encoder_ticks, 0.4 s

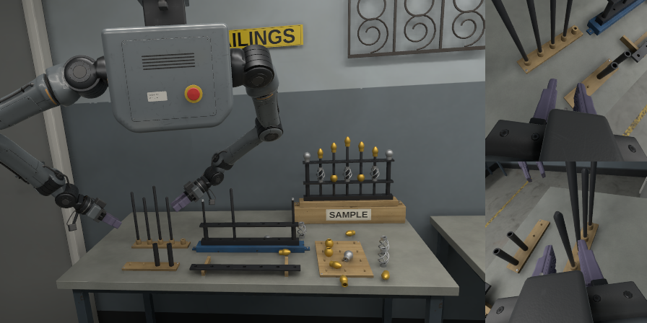R joints 48 19 -92 64 -35 29 21, 399 67 935, -23 83 -50, 96 27 0, 36. L joints -17 73 -42 107 -12 10 28, 276 288 937, 32 -64 -70, -89 -45 0, 29. Torso joints 639. Base. Camera -1088 -66 1468, 97 -11 -24, -12 -99 -6
2594,2263,1005,2773,1647,2376,2292,36,1859,2881,1573,3266,1907,2157,2362,29,639,0,0,2048

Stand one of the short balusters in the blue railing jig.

2575,2203,991,2697,1664,2386,2278,36,1860,2880,1573,3266,1906,2157,2362,29,639,0,0,2048
